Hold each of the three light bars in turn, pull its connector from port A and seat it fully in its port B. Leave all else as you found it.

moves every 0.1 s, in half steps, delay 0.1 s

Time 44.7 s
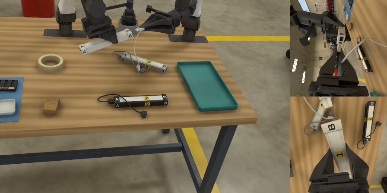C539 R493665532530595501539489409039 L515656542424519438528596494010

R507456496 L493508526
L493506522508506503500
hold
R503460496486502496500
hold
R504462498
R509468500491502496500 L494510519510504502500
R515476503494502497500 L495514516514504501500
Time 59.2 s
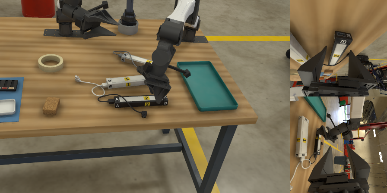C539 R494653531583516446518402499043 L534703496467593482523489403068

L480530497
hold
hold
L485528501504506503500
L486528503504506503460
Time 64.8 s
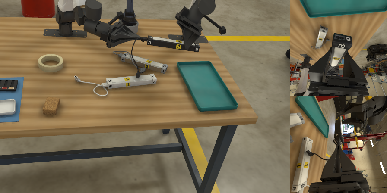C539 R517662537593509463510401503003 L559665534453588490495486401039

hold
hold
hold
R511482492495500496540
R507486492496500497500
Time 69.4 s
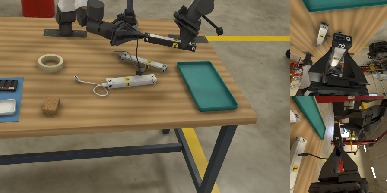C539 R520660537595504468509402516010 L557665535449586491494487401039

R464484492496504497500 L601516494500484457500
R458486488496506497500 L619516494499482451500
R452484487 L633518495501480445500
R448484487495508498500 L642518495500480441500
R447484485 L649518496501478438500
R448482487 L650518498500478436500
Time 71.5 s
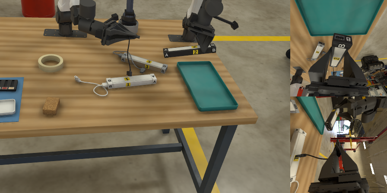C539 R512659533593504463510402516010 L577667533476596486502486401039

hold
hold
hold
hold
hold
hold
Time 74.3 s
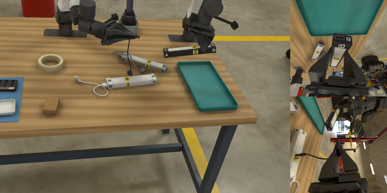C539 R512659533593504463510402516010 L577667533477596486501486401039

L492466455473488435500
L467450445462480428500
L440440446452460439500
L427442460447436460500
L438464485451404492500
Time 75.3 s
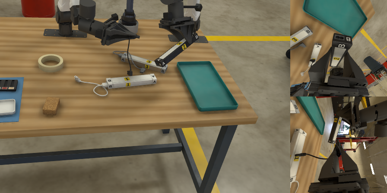C539 R512659533593504463510402516010 L560662535516593467566465433039

L442514506464336560500
L436512495464336560500
L433506481464336560500
L433502468464336560500
R497484506 L436498457464338560500
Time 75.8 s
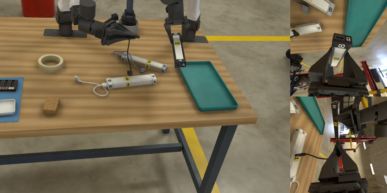C539 R512659533593504463510402516010 L550665537516593467598488515039

R497486504495500498500 L442494449466340559500
R501490497494506501500 L451492449467348554500
R504494491491514505500 L457490453472356549500
R509494486486520507500 L464488458476374540500
R512494485483526511500 L470488464479394534500
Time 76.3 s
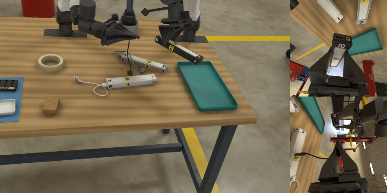C539 R513659532592504461512402517010 L542664533516593467555520581039

R516492487481526512500 L473488474485420524500
R515492490480526513500 L475490482488444515500
R514492493481524512500 L480490488
R513494495483520511500 L484492491495480503500
R509492500486514507500 L487494493497490499500
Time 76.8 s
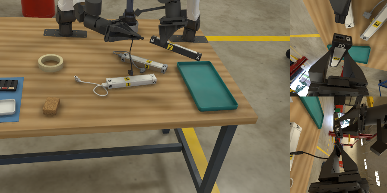C539 R517658531587504451519405525010 L537663530516593466524529593039

R505492502491508505500 L492496493498496496500
R500492504 L497498495
L501498497
L503498496
R499492507
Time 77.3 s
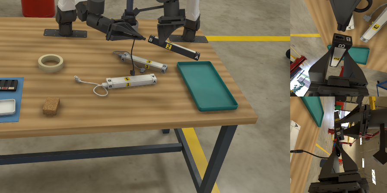C539 R518658531586505449521406526010 L536663530515593466523530593039

hold
hold
hold
hold
hold
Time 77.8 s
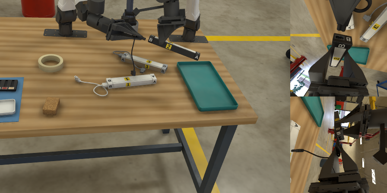C539 R518658531586505449521406526010 L536663530515593466523530593039

L502498495
R501492506494500501500 L495504496
R506492506 L492510497501498497500
R506492506492498502500 L489514497
R508494507 L487518498
R508494507492498502500 L489518497
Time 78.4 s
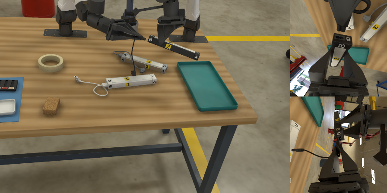C539 R518659531586505449521406527010 L536663530515593467523529593039

L489516497503498496500
R506492506 L493516495
hold
L497512495501498497500
hold
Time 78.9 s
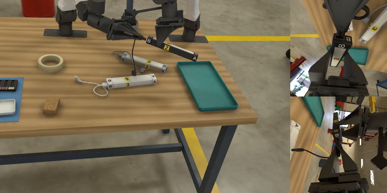C539 R518659532586505449522407528010 L535665530516593468524528593039

hold
R502494504492500502500 L495498496497496499500
R500498500489500506500 L492494497496494502500
R500498500488500507500 L489494497
L487492498496496502500
R503496501 L479492500497500504500
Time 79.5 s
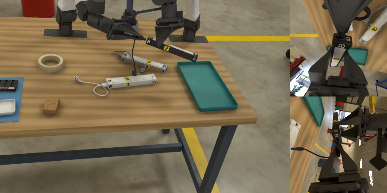C539 R518659532586505449523408531010 L535665530516593468522528593039

R504496503 L471490502497502508500
R507498505496498502500 L460488505498504513500
R508498507 L452486507498506517500
R510498506 L452486507498506517500
L454486506498506517500
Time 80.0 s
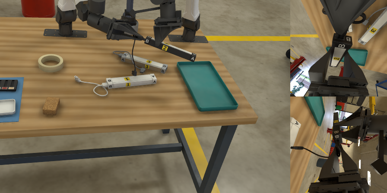C539 R518659532586505449524408532010 L533665531514594468523528593039

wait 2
R515500508498496501500 L429470511494512528500
R521502509500496500500 L401456518491518539500
R524504512500494500500 L366442528490526550500
R531506515501492502500 L330430538491534564500
R535508520501490502500 L300418549492540574500
R539510522 L273406563493548585500
R543510525504488503500 L254394574493554594500
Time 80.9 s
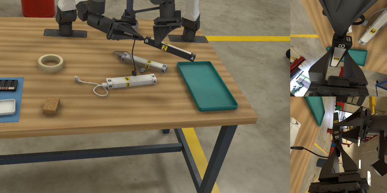C539 R519659532586505450524408532010 L531664532513594468523529593039

R546512528 L236386583494560600500
R547512529504486503500 L226382588494564605500
R550512530 L217380593496568608500
L217380593
R547512529 L229384587496564604500
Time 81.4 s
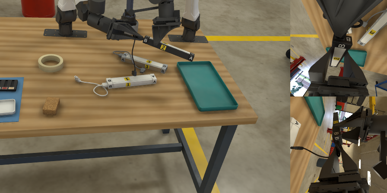C539 R519659532586505450524408532010 L529664532511594468522529593039

R539508522502488504500 L288410562494550582500
R525504514501492502500 L351438536490534557500
R517498507500496500500 L416460517490518532500
R507494501497498499500 L476480501491506509500
R500490496497500499500 L519488492494496492500
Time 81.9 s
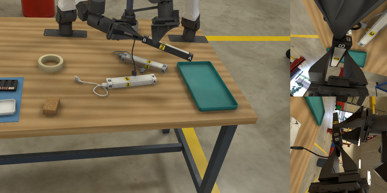C539 R518659531586505449524408532010 L531664531514593466522530593039

R494488494497502499500 L551494489492490481500
R494488494 L557494488493490479500
L549494490
R502488499 L523490497494496489500
R505490502497498499500 L500488500495502498500
L494486501496502500500
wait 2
R504492500497498499514
R502492504 L501486497
R490492515498496501500 L501488497
R470492525 L499488498496502500500
R437492526498498501500 L494494501500510500500
R404492519498506501500 L488500504504522500500
R372494489498520501500 L491504509512542496500
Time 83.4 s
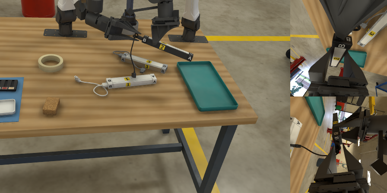C539 R512658533585504448524408532024 L531665532514593467523530593039

R360500463499530503500 L496504514516566492500
R383506458502530504500 L504504512519594488500
R419512466504522503500 L517506507520620483500
R459512487 L536506499518644479500
R483512502504502503520 L547506491514662479500
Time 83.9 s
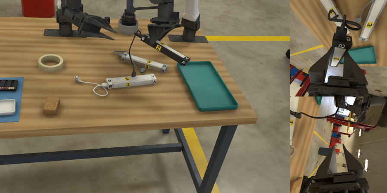C539 R492657524574503432530409529024 L532665532505595470564520574039

R496512509 L556506482509672479500
L564504471503678480500
L568504457494680480500
L571506447488678481500
L572508435481678481500
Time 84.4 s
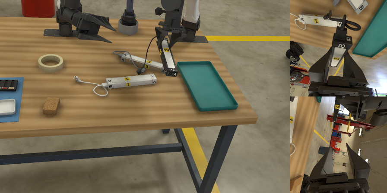C539 R491657524573503432530409528044 L542666525490596472600509495039

L571508420475676482500
L566508406468670483500
L559510401465660485500
L545512406466640486500
L526518416469618492500
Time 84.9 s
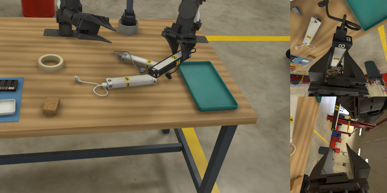C539 R491657524573503432530409528044 L555667510476593471560491420039

L491540423475590500500
L455564431482566509500
L424594441496540518500
L403614445505520522500
L391630456512508523500
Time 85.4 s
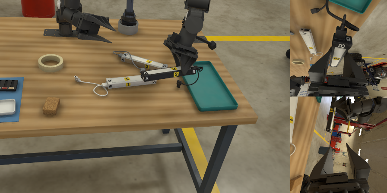C539 R491657524573503432530409528044 L552678500466591478528488405039

L380632466511506521500
L389618477509504518500
L406602484507504514500
L429578481501502511500
L448560478497500508500
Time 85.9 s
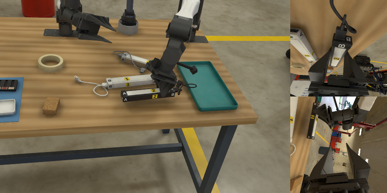C539 R491657524573503432530409528044 L537700499461591489524498403039

L461540478497500506500
L469530480
L473522483
L478520493500500504500
L481520499
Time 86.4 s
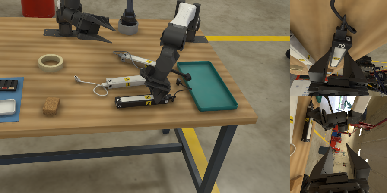C539 R491657524573503432530409528044 L534704497460591487524497403039

hold
hold
hold
R503504505518508500500 L488518507505500502529
R505498502530518498500 L493510513
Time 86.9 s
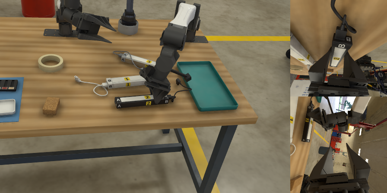C539 R492657524574503432530409528044 L534704496459590487524497403052

R511488508538524496500 L495476512502498504500
R514474513535522493500 L498438513496496505500
R511462512521516493500 L505406509489494506500
R506462506508512494500 L508380507487494505500
R501470502503508496500 L504366503478498501500
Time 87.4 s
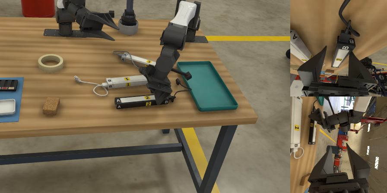C539 R494655527569512429529405512044 L535701499460591488525498403068

L495368507473504492492
L481390528474514480500
R501476497498502496500 L465418553475524470500
L449446588479534461500
L448466611481542456500
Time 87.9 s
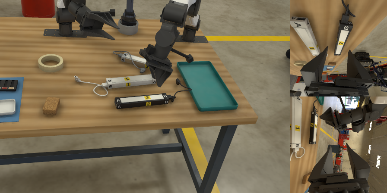C539 R494655527568513428530405511044 L531685505466592480517486402060

L461472627480544454500
L481470632477546456500
L505470633476546458500
L524476632477544460500
L534492620480540466500
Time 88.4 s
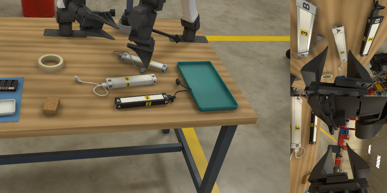C539 R494655527568513428530405511044 L526685536486598487484484402060

L539512604486536469500
L533528575491526475500
L523532547495518482500
L510532519498510488500
L503528505499506494500
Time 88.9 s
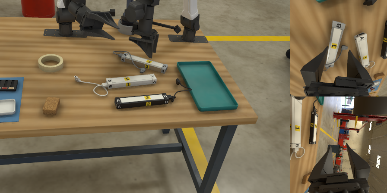C539 R494655527568513428530405511044 L532691554501599490467491406060

L498518496498504496500
hold
hold
L486516494495508507500
L476522492494512514500
L476550497499514512500
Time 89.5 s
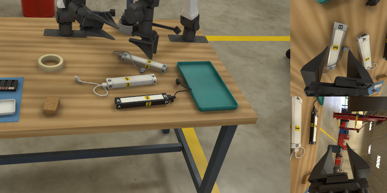C539 R494655527568513428530405511044 L532693554501599489467490406060

L481574503506512506500
L488578504508508503500
L496580505512502498500
L501570506513500495500
L501552506
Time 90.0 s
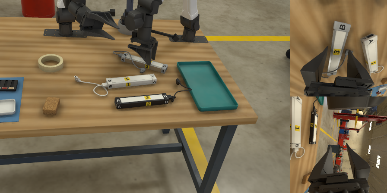C539 R494655527568513428530405511044 L532703555501600493464493407060

L500536504506500499500
L500526504
L500524504505500502500
L500524504505500502460
L500522504505500502460
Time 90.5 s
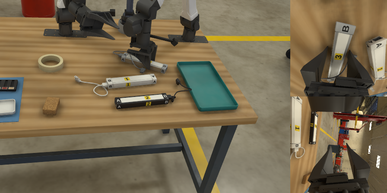C539 R494655527568513428530405511044 L532705555502600494465496407056

L500522504504500500460
L501522506504500500490
L501522506504500500490
L501522506504500500490
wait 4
L503490505501502502500
R501474497 L506458503496504502500
L507424501492506506500
L512386493489510510500
L516346467492512523500
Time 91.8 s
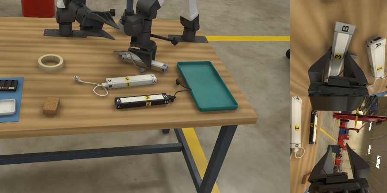C539 R494655527568513428530405511044 L533702555501600494464494407040

R504476498 L524322435497514533500
R515482508502498495500 L543330402504510537500
R535490524508492494500 L564356389508506537500
R572506559516480492500 L579390397507504530500
R599524588524470494500 L579432413508502523500
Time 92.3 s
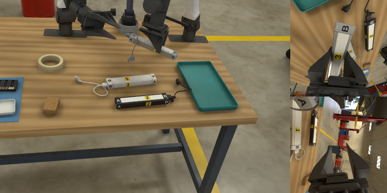C539 R498655530571513431528404511044 L541671534481597484468479408040

R595530590525470496500 L555472446509502513500
R570536572522478499500 L526490473509502509500
R537536539517490502500 L504494491506504506500
R514534513 L490492498
hold
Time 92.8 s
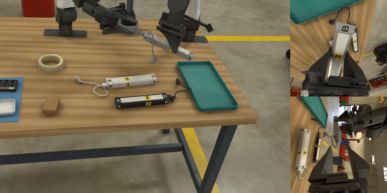C539 R512655543582514445523403509044 L549667526477596485472479406040

L490496498502504504500
hold
hold
hold
hold
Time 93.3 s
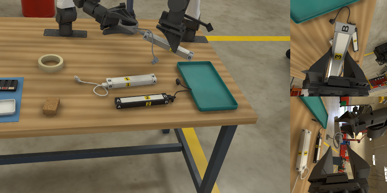C539 R512656543582515445523403509044 L549667526477596485472479407040

hold
hold
hold
hold
hold
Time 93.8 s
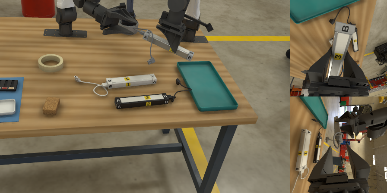C539 R512656543582515445523403509044 L549667526477596485472479407040

hold
hold
hold
hold
hold
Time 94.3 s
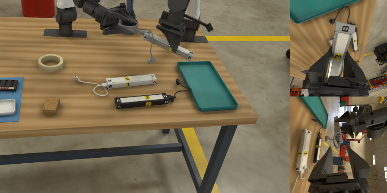C539 R512656543582515445523403509044 L549667526477596485472479407040

hold
hold
R507514487503504505500
R516502478497504506500
R528494467494504506500
R542480460488502502500
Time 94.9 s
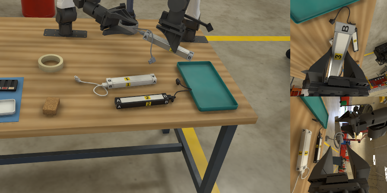C539 R512657543582516445524403508044 L549667526477596485472479407040

R548480459488502499500
R547490461492502497500
R540496470496502497500
R532496474496502497460
R522488482495502496460
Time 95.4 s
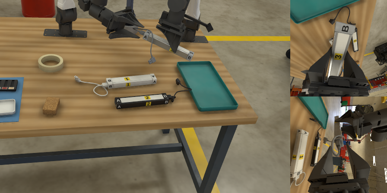C539 R519658538582517445526404509044 L549667526477596485472479407040

R515482485495502496460
hold
hold
hold
hold
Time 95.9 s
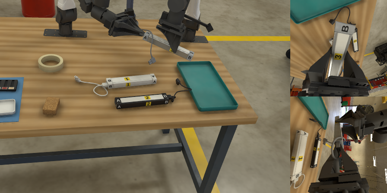C539 R520658537582516445525404509010 L550667526477596485472479406040

R500482496495502496500 L516494492497498495500
R489478501493500495500 L540492486493492486500
R483476502 L565492482491488475500
R478474501490500494500 L587494477489484467500
R473472501488500495500 L606492473490482460500
R467470502488502495500 L623492471488478452500
R462470502 L636492471488476447500
R460468501487504493500 L647490470488474443500
R462468500 L655490468487474441500
R466466500 L644490473490476447500
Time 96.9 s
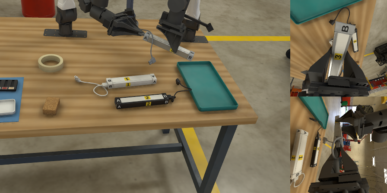C539 R516657536581516444526404510010 L557666524487597481474478406040

L584496487
hold
hold
L514506501
hold
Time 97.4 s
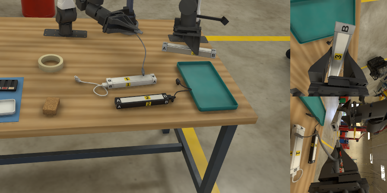C539 R514655536581513442524404512010 L570665521504597477480478405040

hold
hold
hold
hold
hold
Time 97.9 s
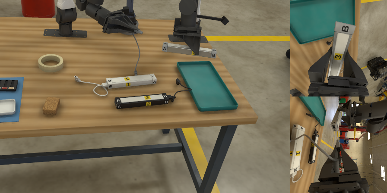C539 R514655536581513442524404512010 L570665521504597477480478405040

hold
hold
L506506506505500497500
R495488507 L489504526508494516500
R498486505 L471502552516484539500
